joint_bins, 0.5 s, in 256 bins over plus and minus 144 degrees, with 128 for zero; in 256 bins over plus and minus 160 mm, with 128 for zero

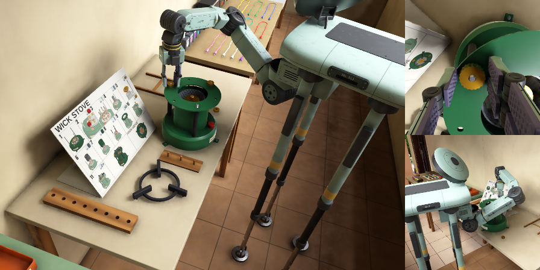R joints 18 115 -72 101 -62 102 121, 575 280 238, 0 -1 -100, -51 -86 0, 36. Torso joints 617. Base. Camera -123 1125 959, 39 -63 -67, -80 -60 10

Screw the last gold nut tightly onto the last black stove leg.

127 130 129 125 130 130 127 77 128 128 128 128
